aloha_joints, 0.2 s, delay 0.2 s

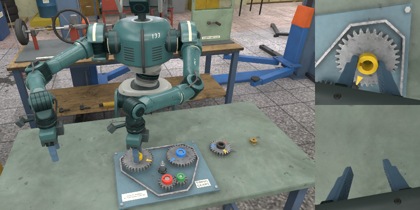R joints 76 43 -70 71 -103 96 102, 564 -316 961, 1 0 -100, -97 -23 -1, 56. L joints 69 -3 -65 55 -122 98 131, 543 -28 912, 0 1 -100, -98 18 0, 36. Torso joints 416. Base. Camera 1269 22 1572, -85 3 -52, 4 100 -1
[1.211, -0.056, -1.137, 0.961, -2.136, 1.709, 2.290, 0.32, 1.327, 0.753, -1.217, 1.243, -1.800, 1.679, 1.782, 0.51, 0.416, 0.000, 0.000, 0.000]

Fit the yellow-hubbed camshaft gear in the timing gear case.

[1.201, -0.054, -1.142, 0.962, -2.138, 1.700, 2.291, 0.00, 1.326, 0.756, -1.216, 1.248, -1.800, 1.679, 1.785, 0.51, 0.416, 0.000, 0.000, 0.000]
